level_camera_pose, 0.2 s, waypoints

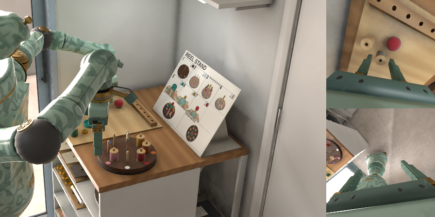R -131 720 1154, 0 100 0, 5 0 -100, 110. L -194 1029 1987, 1 100 0, 61 0 -79, 48. Base. Camera 1086, 2 47 88, 100 -5 0
R467680539500600500505500400110 L451757747501600500561500421048 B500500500

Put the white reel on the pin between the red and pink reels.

L451761747501600500561500421048
